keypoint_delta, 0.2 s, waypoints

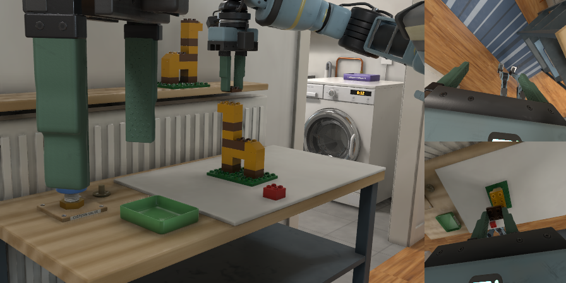R 45 91 1077, 0 100 0, 70 0 71, 31. L -61 62 299, 0 100 0, 16 0 99, 110. Base. Camera 1103, 1 20 98, 100 -3 0

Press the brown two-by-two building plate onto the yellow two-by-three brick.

R504512512523500520479500478 L500500500 B500500500
